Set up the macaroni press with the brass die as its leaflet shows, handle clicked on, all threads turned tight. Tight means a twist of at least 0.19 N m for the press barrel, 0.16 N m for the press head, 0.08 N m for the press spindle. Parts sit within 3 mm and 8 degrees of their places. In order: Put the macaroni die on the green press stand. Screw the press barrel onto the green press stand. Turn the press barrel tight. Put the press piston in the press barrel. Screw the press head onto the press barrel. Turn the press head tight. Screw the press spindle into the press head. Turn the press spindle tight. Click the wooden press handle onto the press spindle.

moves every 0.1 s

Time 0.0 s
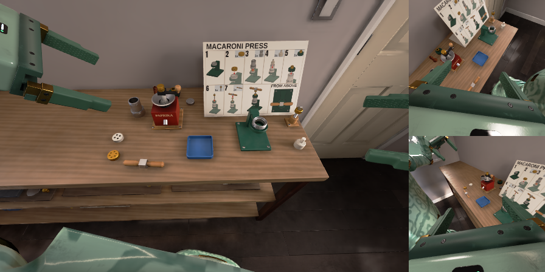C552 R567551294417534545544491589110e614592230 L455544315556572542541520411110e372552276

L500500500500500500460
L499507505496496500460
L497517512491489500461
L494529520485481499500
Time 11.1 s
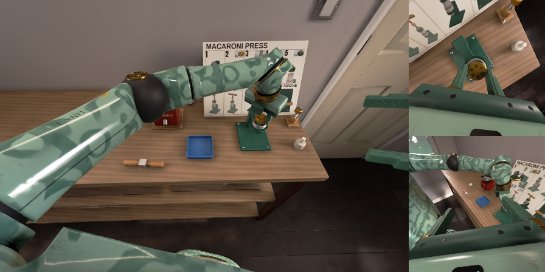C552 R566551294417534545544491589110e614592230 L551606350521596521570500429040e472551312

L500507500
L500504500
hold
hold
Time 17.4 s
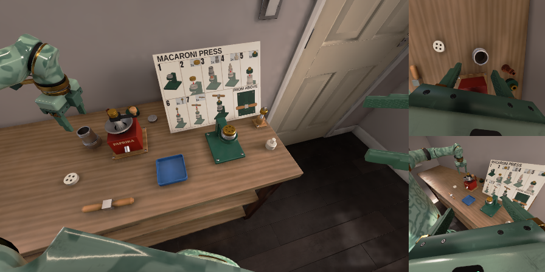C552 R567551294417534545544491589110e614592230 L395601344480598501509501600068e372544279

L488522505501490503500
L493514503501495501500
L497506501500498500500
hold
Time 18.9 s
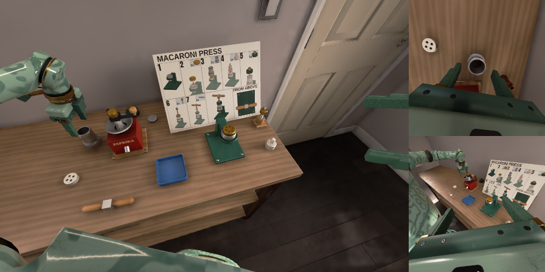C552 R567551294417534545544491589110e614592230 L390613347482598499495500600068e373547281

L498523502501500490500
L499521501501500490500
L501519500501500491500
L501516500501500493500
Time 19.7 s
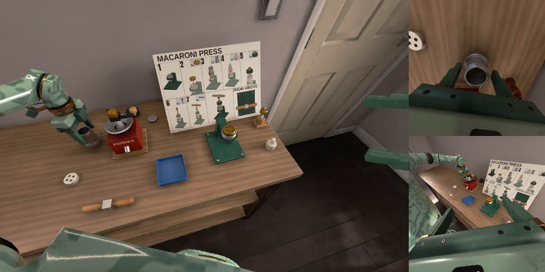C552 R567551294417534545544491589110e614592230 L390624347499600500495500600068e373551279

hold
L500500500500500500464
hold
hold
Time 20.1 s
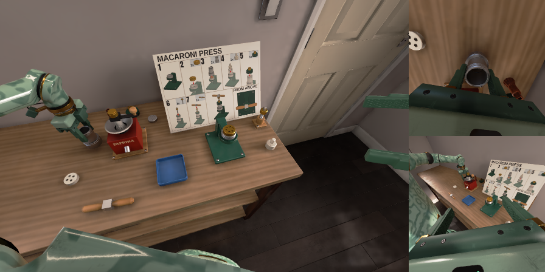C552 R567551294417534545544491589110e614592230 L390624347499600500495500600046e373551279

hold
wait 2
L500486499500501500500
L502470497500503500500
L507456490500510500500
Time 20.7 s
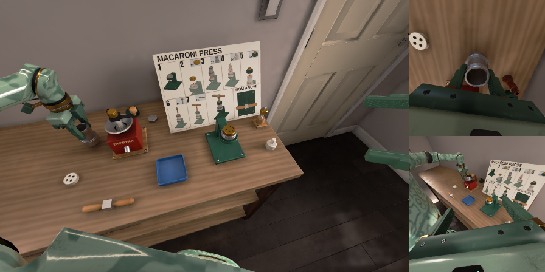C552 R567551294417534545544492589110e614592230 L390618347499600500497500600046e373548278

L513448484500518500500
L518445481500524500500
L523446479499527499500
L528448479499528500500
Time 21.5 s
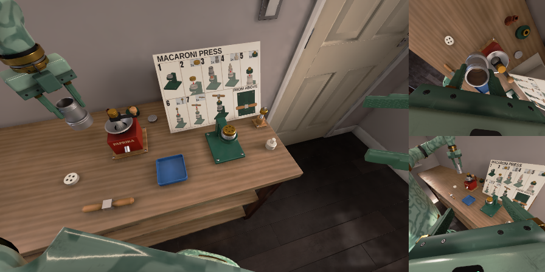C552 R567551294417534545544491589110e614592230 L411578332499600501565500576046e370538275

L556476488499533500500
L559487491499531500500
L562495493500530500500
L563501495500528500500
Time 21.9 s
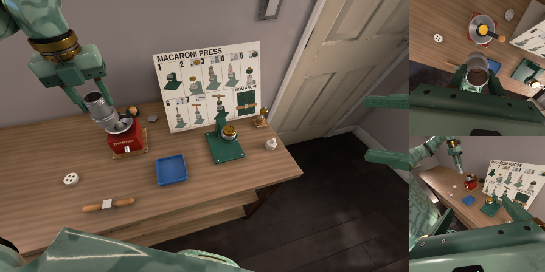C552 R567551294417534545544491589110e614592230 L438570327499600500594501533046e380537291

L563505497500527499500
L562508499500526499500
L562509499500526499500
L562510500500525499500
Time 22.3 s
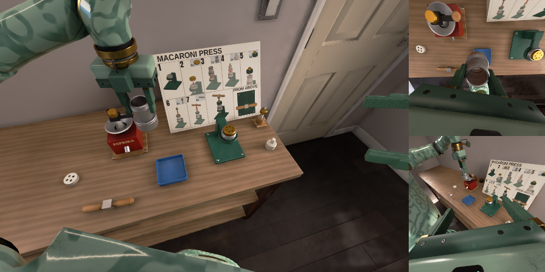C552 R567551294417534545544491589110e614592230 L465573326500600500600500495046e398538307

L562512501500524500500
L562514503500523500500
L561516504500523499500
L558517504501522499500
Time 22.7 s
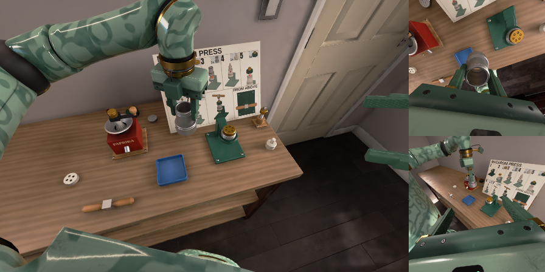C552 R566551294417534545544491589110e614592230 L491580327499600499592501461046e421538317

L554516504501520499500
L546514504500516499500
L536512503500512499500
L524509502501508499500
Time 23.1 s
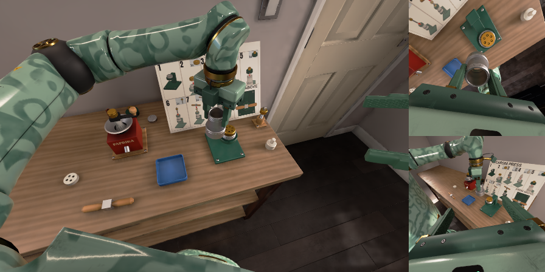C552 R566551294417534545544491589110e614592230 L510586329499600499580500440046e439540320

L515505501501505499500
L508502500e508505500
L502500500500501500500
hold
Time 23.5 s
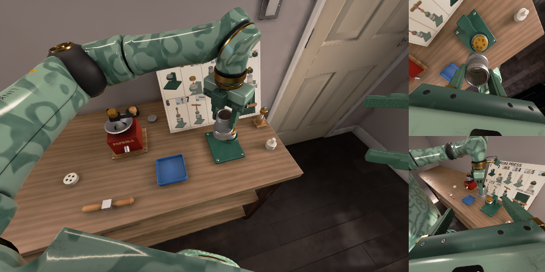C552 R566551294417534545544492589110e614592230 L514587329500600500577500436046e443541320

hold
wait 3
L500500499
hold
L500499499
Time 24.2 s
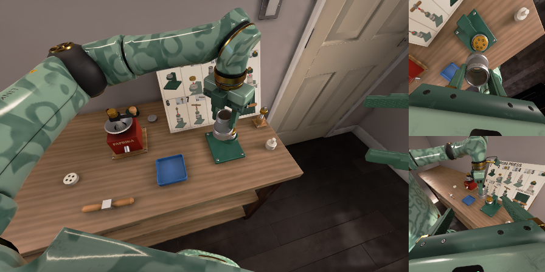C552 R567551294417534545544491589110e614592230 L515588329500600500577500436046e443541320

hold
hold
L507502508
L514505517
L516507520
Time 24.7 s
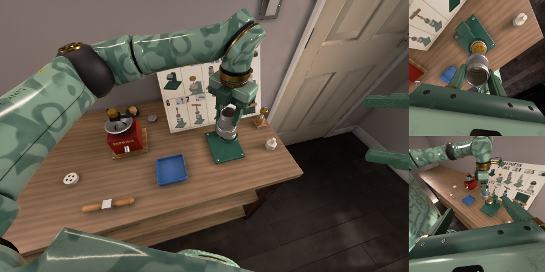C552 R567551294417534545544491589110e614592230 L518589333500600500577500436046e447541320

L514508517
L508508510
L503509504
L501510501
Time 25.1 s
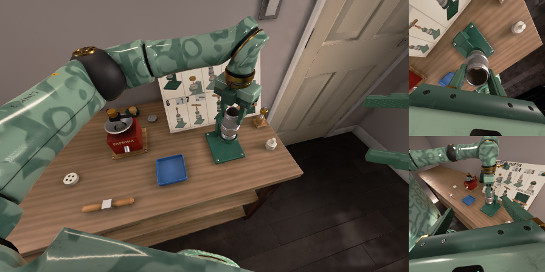C552 R567551294417534545544491589110e614592230 L522594338500600500577500436046e452543319

L500511500
L499509500
L499507500
L500504500
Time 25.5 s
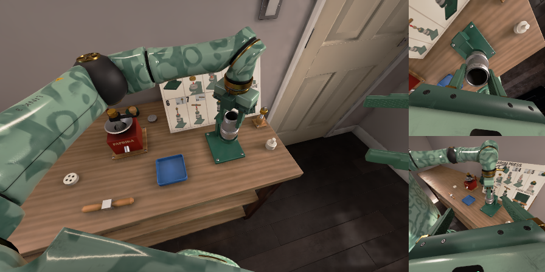C552 R567551294417534545544491589110e614592230 L522597338500600500577500436046e452545319

L500501499
hold
hold
L500500498500523500500
L500500498500545500500
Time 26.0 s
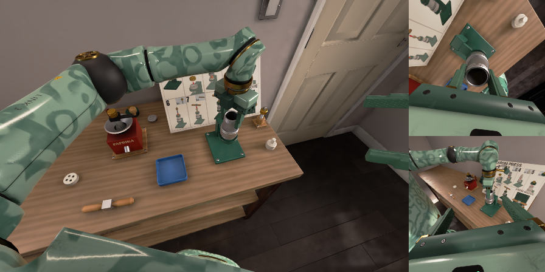C552 R567551294417534545544491589110e614592230 L522598338500600500560500420046e451544319

L500500498501553501500e500492500
L501500498501554501500
L501500497501554501500
L501500497501555501500
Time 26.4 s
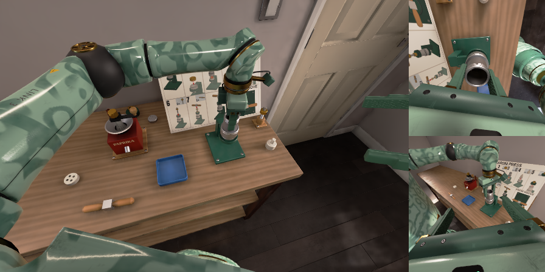C552 R567551294417534545544491589110e614592230 L522598339500600499485500401046e452541319

L501500497501555500500
L501500497501555500500
L501500496501554500500e500494500
L501500496501554500500e500495500
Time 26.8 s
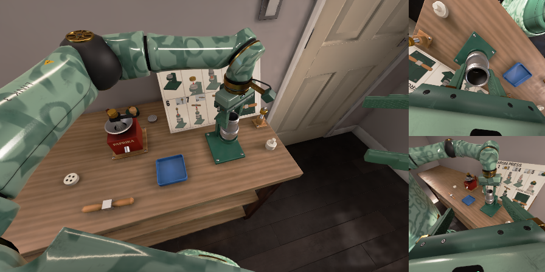C552 R567551294417534545544492589110e614592230 L521598339500600500424500435046e452536319

L501500496500555500500e500494500
L500500496500555500500
L500500495500554500500
L500500495500551500500
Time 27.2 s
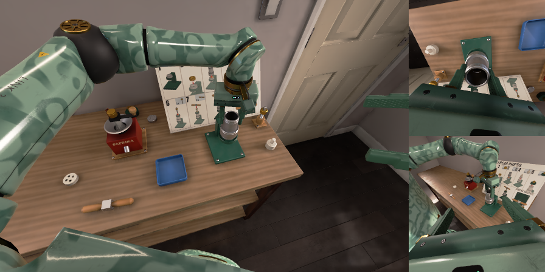C552 R566551294417534545544492589110e614592230 L521598339500600500402500519046e452533319

L500500495500532500500
L499500495500512500500
hold
hold
L500498499500500500500
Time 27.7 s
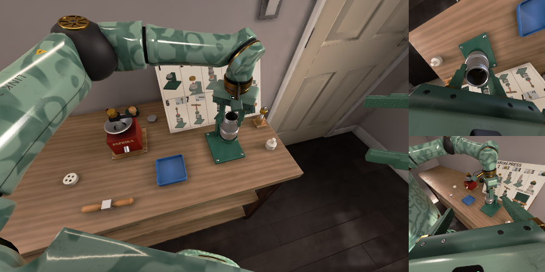C552 R566551294417534545544492589110e614592230 L522598339501600501407500537046e452531319

hold
hold
hold
L500499499
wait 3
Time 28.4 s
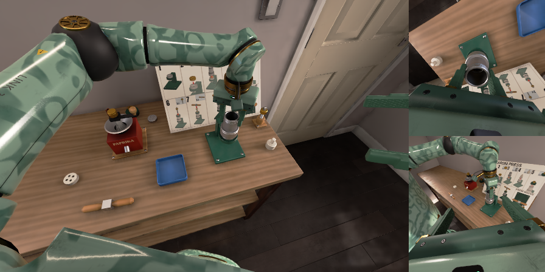C552 R567551294417534545544491589110e614592230 L522598339501600501407500537046e452532319

L500499500500500500511
hold
hold
hold
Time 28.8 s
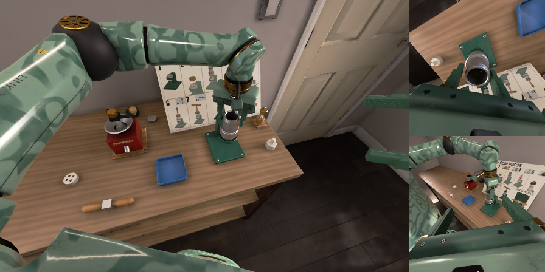C552 R567551294417534545544491589110e614592230 L522598339501600501407500538057e452531319

L499500499500495500500
L499499498499475500500
L500499497499454500500
L501499498499445500500
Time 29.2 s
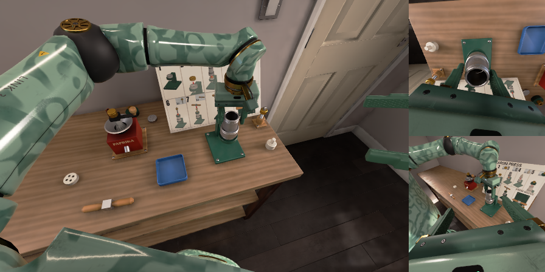C552 R567551294417534545544491589110e614592230 L522598338500600500400500492057e452532319

L500499499500444500500
L499500500500444499500e498510501
L500500500500444499500
L500500499500444500500
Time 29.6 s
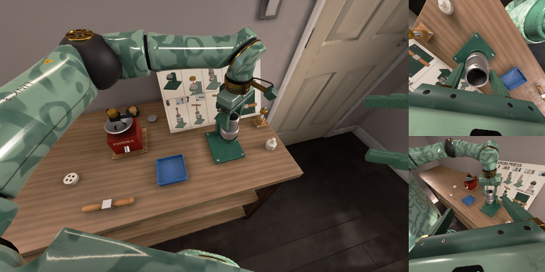C552 R567551294417534545544491589110e614592230 L522598339500600500440500420057e452536319

L500499499500444500500
L500500500500444499500e498512500
L499500500500444499500
L499500499500444500500
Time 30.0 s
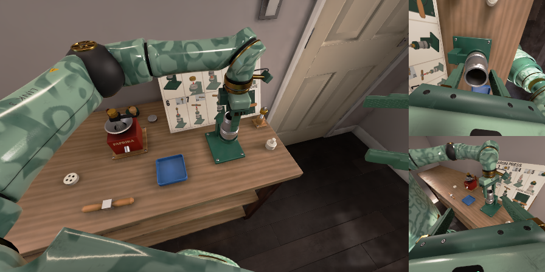C552 R567551294417534545544491589110e614592230 L522598339500600500510500401057e452540319

L500500499500444500500
L500500500500445500500e501513499
L500499500500444500500
L500500500500444499500
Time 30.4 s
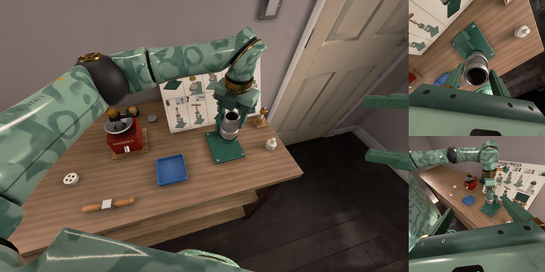C552 R567551294417534545544492589110e614592230 L522598339500600500581500442057e452545319

L500500499500445499500
L499500499500444500500
L499500499500444500500e502504500
L500499500500444500500
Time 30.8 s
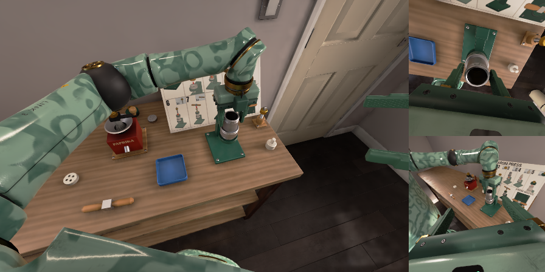C552 R567551294417534545544492589110e614592230 L522597338500600500595500532057e452549318

L500499500500444500500e501499500
L500500499500444500500e500498500
L499500499500444500500e500499500
L500500499499444499500e500499500
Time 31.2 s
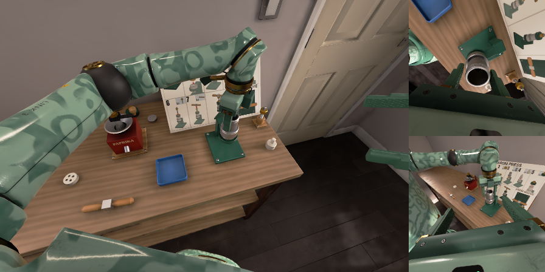C552 R566551294417534545544491589110e614592230 L522598338500600500539500592057e453549318

L500499500500445499500
L500499500500444500500e501500500
L500500499500449500500
L500500500500470500500
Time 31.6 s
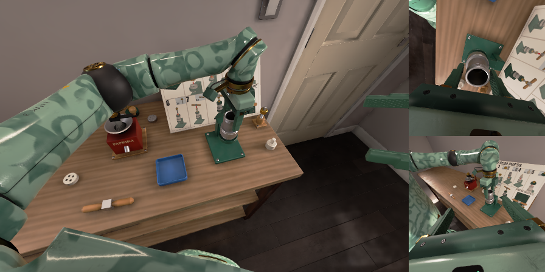C552 R566551294417534545544492589110e614592230 L522597338499600500464500593057e453549318

hold
L499499500500499499500
hold
hold
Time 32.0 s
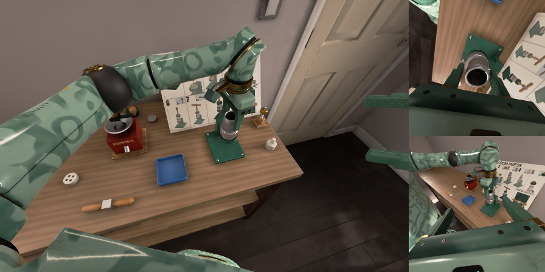C552 R567551294417534545544491589110e614592230 L522597338500600500461500592057e452550318

hold
L500500499500500500475
hold
hold
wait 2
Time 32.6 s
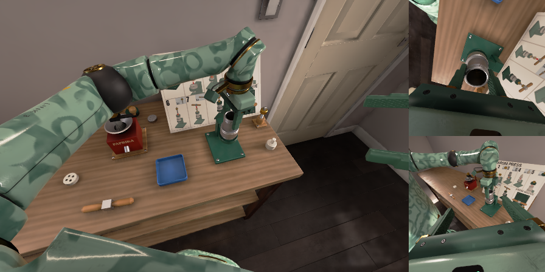C552 R567551294417534545544492589110e614592230 L522598339500600500461500592046e452550318

L500499498500515501500
L500499498500538501500
L500499498500552501500
L501499499500556501500
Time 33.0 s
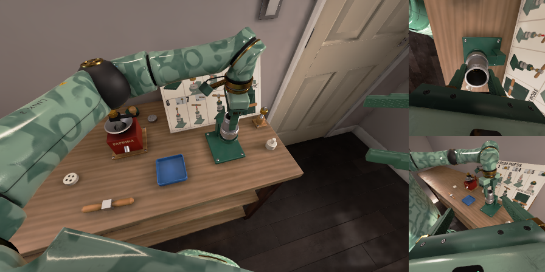C552 R567551294417534545544491589110e614592230 L522598339500600500506500600046e452547318

L501499499500557501500
L501499499501557500500
L501499499501557500500
L501499499501557500500
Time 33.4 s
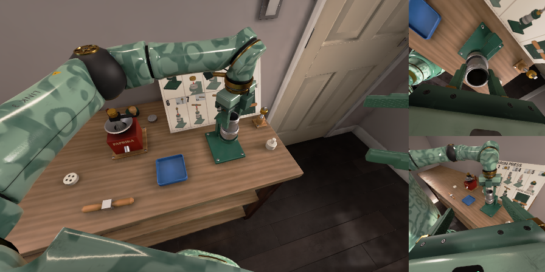C552 R567551294417534545544491589110e614592230 L522598339500600500572500569046e452541319

L501499499501556500500
L501499499501556500500
L501499499500556500500
L501499499500557500500
